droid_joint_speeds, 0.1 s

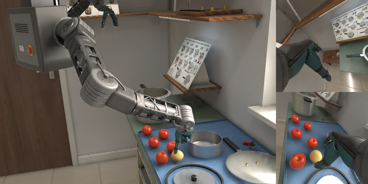R joints -43 54 21 87 106 -47 -58, 305 -544 81, -7 20 -98, 94 35 0, 52, tips 15 1 124, 15 92 125, 6 44 74, -10 40 66. L joints 72 46 -39 103 57 -102 37, 579 264 563, 0 0 -100, -100 0 0, 96, tips 15 12 123, 21 -106 124, 4 -106 125, -13 -107 122. Torso joints 564. Base. Camera -531 -1239 687, 63 71 -31, 74 -67 -6

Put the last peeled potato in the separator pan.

[0.12, -0.06, -0.15, -0.08, -0.03, 0.04, -0.07, 0.48, 0.000, 0.034, 0.005, 0.002, -0.020, 0.002, 0.000, 0.000, 0.000, 0.000, 0.000, 0.000, 0.00, 0.00, 0.00, 0.00, 0.00, 0.00, 0.00, 0.00, 0.000, 0.000, 0.000, 0.000, 0.000, 0.000, 0.000, 0.000, 0.000, 0.000, 0.000, 0.000, -0.001, 0.000, 0.000, 0.00]
